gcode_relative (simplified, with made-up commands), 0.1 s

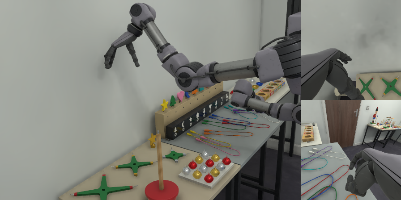R 391 -422 123, 32 -32 -89, -73 -68 -2, 6, tips 15 32 108, 22 62 110, 5 43 75, -11 40 66, -27 38 60. L 694 237 497, -6 9 -99, -86 -51 1, 96, tips 15 12 123, 26 -105 124, 5 -106 125, -16 -106 122, -40 -102 103. Base. Camera -217 1187 806, 60 -73 -34, -79 -62 -6

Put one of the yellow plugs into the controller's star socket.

T1 G91 G1 X0.0 Y0.0 Z0.0 A0.0 B0.0 C0.0 S5.8
M100 (base) 2.0 1.0 0.4
